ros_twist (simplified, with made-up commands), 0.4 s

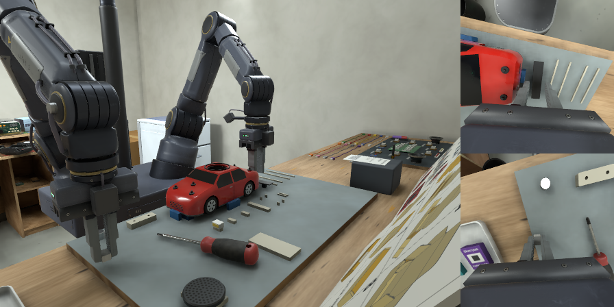R 458 -310 45, 0 0 -100, 15 99 0, 13. L 414 158 59, 1 0 -100, -10 99 0, 32. Base. Camera 882 -495 298, -64 74 -23, 76 65 -1

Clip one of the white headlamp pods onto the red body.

right_twist: {linear: {x: -0.030, y: 0.063, z: 0.173}, angular: {x: -0.01, y: 0.00, z: 0.04}}
right_gripper: {position: 0.000}
left_twist: {linear: {x: -0.001, y: 0.000, z: 0.000}, angular: {x: 0.00, y: 0.00, z: 0.00}}
left_gripper: {position: 0.032}
cmd_vel: {linear: {x: 0.000, y: 0.000}, angular: {z: 0.000}}
